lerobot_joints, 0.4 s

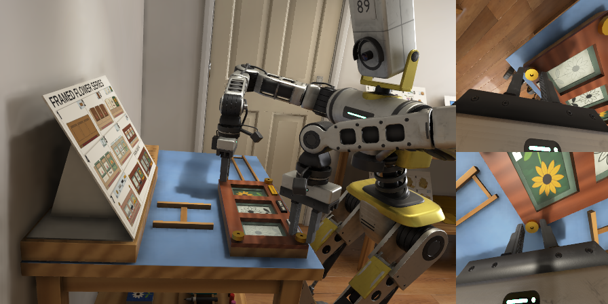R joints 103 36 -108 103 -82 77 -87, 435 -134 52, 0 0 -100, 47 88 0, 32. L joints 116 51 -123 119 -81 72 89, 383 211 53, 0 0 -100, 45 -89 0, 32. Torso joints 287. Base. Camera 783 739 403, -36 -89 -28, -93 34 10
{"right_j1.pos": 102.7, "right_j2.pos": 35.9, "right_j3.pos": -107.8, "right_j4.pos": 103.4, "right_j5.pos": -82.4, "right_j6.pos": 77.5, "right_j7.pos": -86.7, "right_grip.pos": 29, "left_j1.pos": 115.9, "left_j2.pos": 51.0, "left_j3.pos": -122.8, "left_j4.pos": 118.6, "left_j5.pos": -81.4, "left_j6.pos": 72.0, "left_j7.pos": 88.6, "left_grip.pos": 29, "t1.pos": 286.6, "forward.pos": 0.0, "left.pos": 0.0, "turn_left.pos": 0.0}

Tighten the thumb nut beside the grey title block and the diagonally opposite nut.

{"right_j1.pos": 101.8, "right_j2.pos": 36.0, "right_j3.pos": -106.8, "right_j4.pos": 103.2, "right_j5.pos": -82.9, "right_j6.pos": 78.4, "right_j7.pos": -103.4, "right_grip.pos": 19, "left_j1.pos": 115.9, "left_j2.pos": 51.0, "left_j3.pos": -123.0, "left_j4.pos": 118.6, "left_j5.pos": -81.3, "left_j6.pos": 71.9, "left_j7.pos": 105.3, "left_grip.pos": 18, "t1.pos": 286.7, "forward.pos": 0.1, "left.pos": 0.0, "turn_left.pos": 0.0}
